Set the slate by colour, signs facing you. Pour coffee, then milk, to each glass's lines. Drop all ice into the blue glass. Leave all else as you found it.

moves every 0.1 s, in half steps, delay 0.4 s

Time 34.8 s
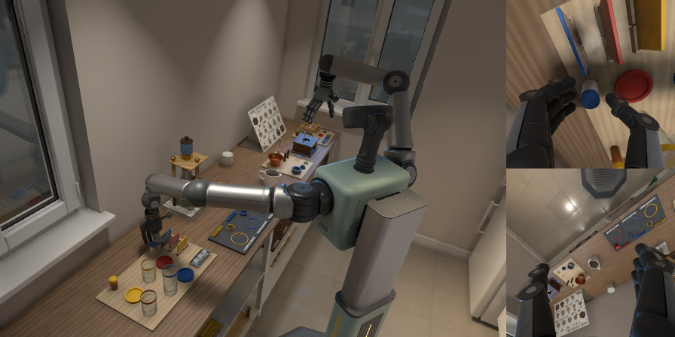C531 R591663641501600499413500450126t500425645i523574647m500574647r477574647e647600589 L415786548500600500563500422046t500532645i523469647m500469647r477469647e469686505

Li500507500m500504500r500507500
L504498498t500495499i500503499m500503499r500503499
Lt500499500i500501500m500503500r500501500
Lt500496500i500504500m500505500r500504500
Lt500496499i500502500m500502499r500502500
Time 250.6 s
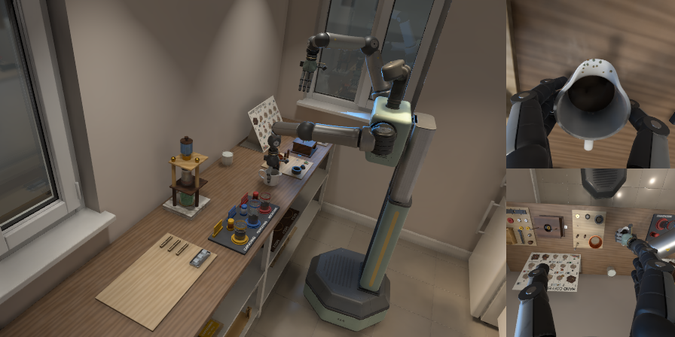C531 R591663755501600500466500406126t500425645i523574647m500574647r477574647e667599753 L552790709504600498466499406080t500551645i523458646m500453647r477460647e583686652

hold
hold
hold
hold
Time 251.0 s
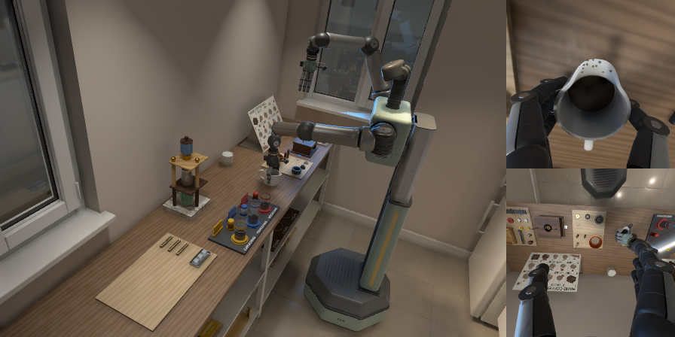C531 R591663755501600500466500406126t500425645i523574647m500574647r477574647e667599753 L552790708504600498466499406080t500551645i523458646m500453647r477460647e582687651

hold
hold
L502500499
L502504499
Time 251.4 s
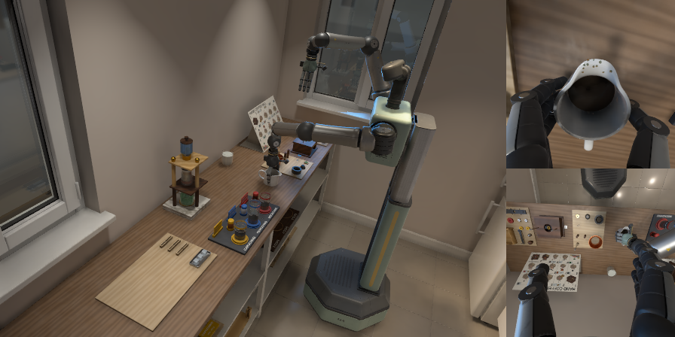C531 R591663755501600500466500406126t500425645i523574647m500574647r477574647e667599753 L552790708504600498466499406080t500551645i523458646m500453647r477460647e582687651

L502506499502500499500
L501506497
L503496497500500500500
hold
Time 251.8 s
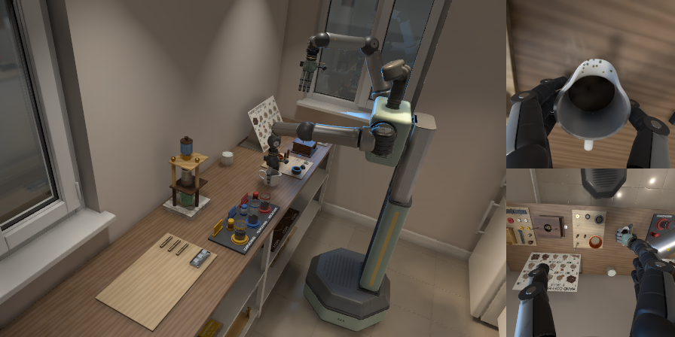C531 R591663755501600500466500406126t500425645i523574647m500574647r477574647e667599753 L552791708504600498466499406080t500551645i523458646m500453647r477460647e583687652

hold
hold
hold
hold
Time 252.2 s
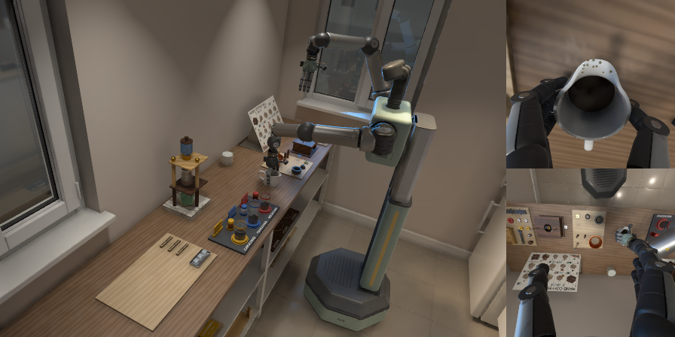C531 R591663755501600500466500406126t500425645i523574647m500574647r477574647e667599753 L552791708505600498466500406080t500551645i523458646m500453647r477460647e583688651

hold
hold
hold
hold
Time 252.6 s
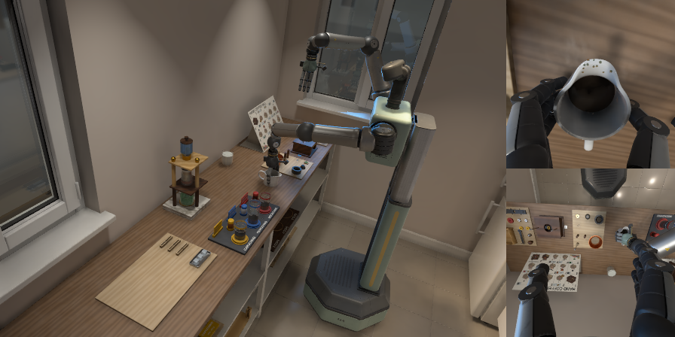C531 R591663755501600500466500406126t500425645i523574647m500574647r477574647e667599753 L552791708505600498466500406080t500551645i523458646m500453647r477460647e583687651

hold
hold
hold
hold
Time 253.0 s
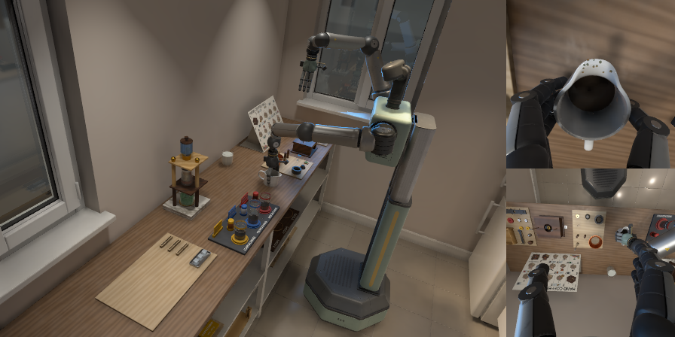C531 R591663755501600500466500406126t500425645i523574647m500574647r477574647e667599753 L552791708505600498466500406080t500551645i523458646m500453647r477460647e583687651

hold
hold
hold
hold
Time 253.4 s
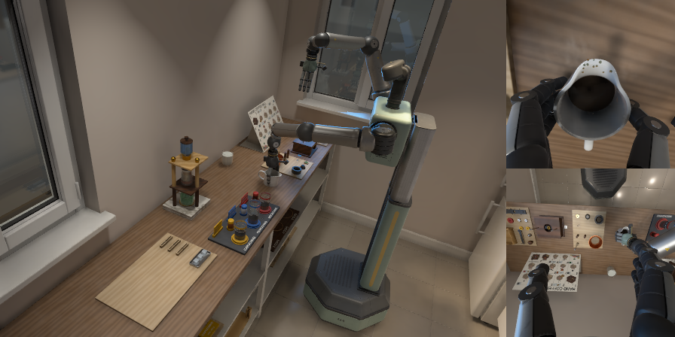C531 R591663755501600500466500406126t500425645i523574647m500574647r477574647e667599753 L552791708505600498466500406080t500551645i523458646m500453647r477460647e583687651

hold
hold
hold
hold
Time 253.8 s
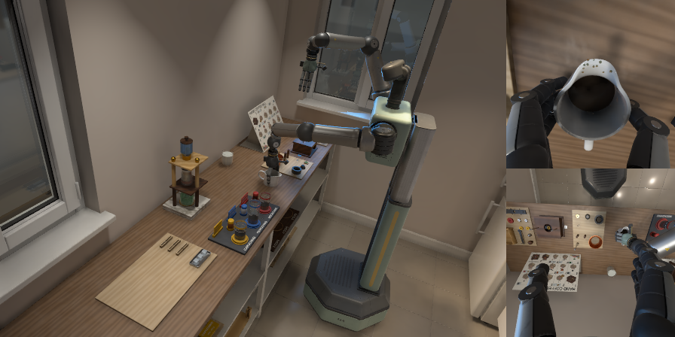C531 R591663755501600500466500406126t500425645i523574647m500574647r477574647e667599753 L552791708505600498466500406080t500551645i523458646m500453647r477460647e583687651

hold
hold
hold
hold
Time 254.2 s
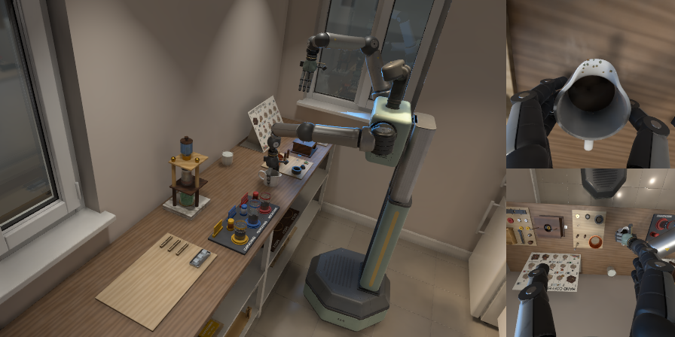C531 R591663755501600500466500406126t500425645i523574647m500574647r477574647e667599753 L552791708505600498466500406080t500551645i523458646m500453647r477460647e583687651

hold
hold
hold
hold
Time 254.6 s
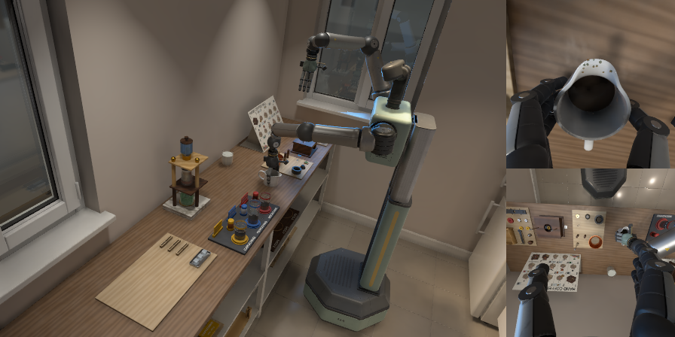C531 R591663755501600500466500406126t500425645i523574647m500574647r477574647e667599753 L552791708505600498466500406080t500551645i523458646m500453647r477460647e583687651

hold
hold
hold
hold
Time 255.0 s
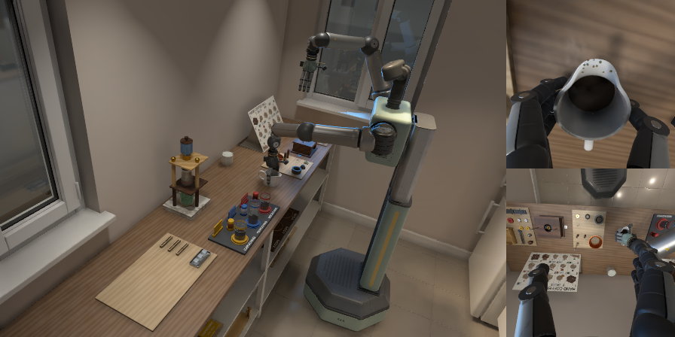C531 R591663755501600500466500406126t500425645i523574647m500574647r477574647e667599753 L552791708505600498466500406080t500551645i523458646m500453647r477460647e583687651

hold
hold
hold
hold
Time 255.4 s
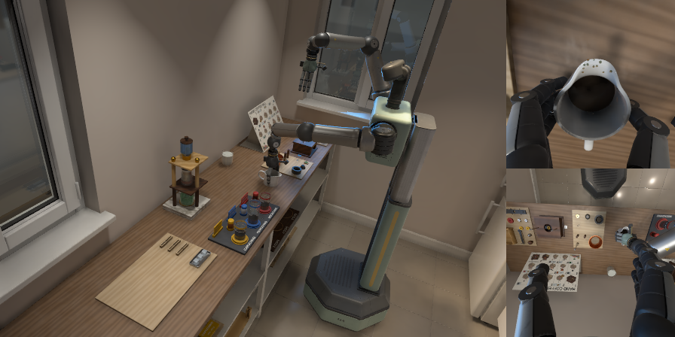C531 R591663755501600500466500406126t500425645i523574647m500574647r477574647e667599753 L552791708505600498466500406080t500551645i523458646m500453647r477460647e583687651

hold
hold
hold
hold
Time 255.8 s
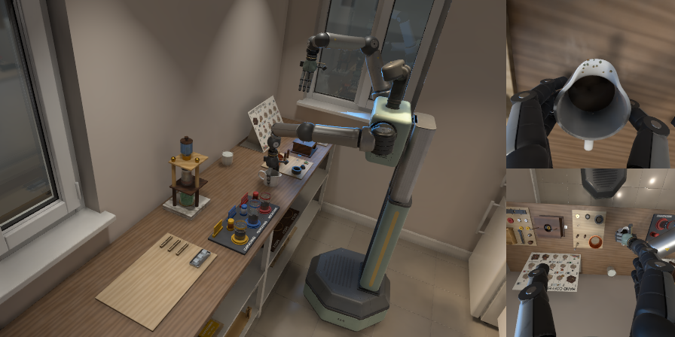C531 R591663755501600500466500406126t500425645i523574647m500574647r477574647e667599753 L552791708505600498466500406080t500551645i523458646m500453647r477460647e583687651

hold
hold
hold
hold
